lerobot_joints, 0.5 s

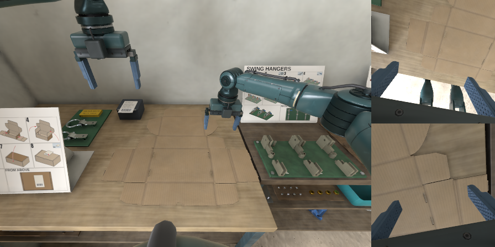R joints 87 32 -92 67 91 -84 43, 580 -211 125, 1 4 -100, -13 -99 -4, 110. L joints 123 22 -109 71 120 -95 38, 522 132 359, 0 0 -100, -11 -99 0, 110. Torso joints 419. Base. Camera 114 -10 538, 77 -9 -63, -12 -99 0
{"right_j1.pos": 86.8, "right_j2.pos": 31.8, "right_j3.pos": -92.4, "right_j4.pos": 67.0, "right_j5.pos": 90.7, "right_j6.pos": -83.6, "right_j7.pos": 42.6, "right_grip.pos": 100, "left_j1.pos": 123.2, "left_j2.pos": 22.4, "left_j3.pos": -109.2, "left_j4.pos": 71.0, "left_j5.pos": 120.4, "left_j6.pos": -95.4, "left_j7.pos": 38.3, "left_grip.pos": 100, "t1.pos": 419.3, "forward.pos": 0.0, "left.pos": 0.0, "turn_left.pos": 0.0}

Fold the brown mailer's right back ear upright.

{"right_j1.pos": 86.6, "right_j2.pos": 31.8, "right_j3.pos": -92.5, "right_j4.pos": 67.0, "right_j5.pos": 90.6, "right_j6.pos": -83.4, "right_j7.pos": 42.6, "right_grip.pos": 100, "left_j1.pos": 119.2, "left_j2.pos": 25.3, "left_j3.pos": -107.8, "left_j4.pos": 86.0, "left_j5.pos": 116.1, "left_j6.pos": -87.9, "left_j7.pos": 27.9, "left_grip.pos": 100, "t1.pos": 421.5, "forward.pos": 0.0, "left.pos": 0.0, "turn_left.pos": 0.0}
